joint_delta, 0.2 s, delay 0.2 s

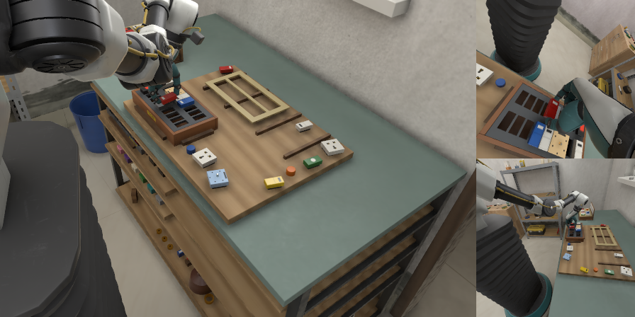R joints 46 18 47 37 -111 -113, 492 -353 115, -3 -15 -99, -30 94 -14, 25, tips 14 18 124, 15 72 125, 7 45 63, -10 43 56, -22 42 51. Torso joints 438. Base. Camera -459 -249 743, 70 -24 -67, -28 -96 4

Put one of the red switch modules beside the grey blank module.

R516489457472516464485t501521495i503480495m500499500r500499500l501500500 B500500500
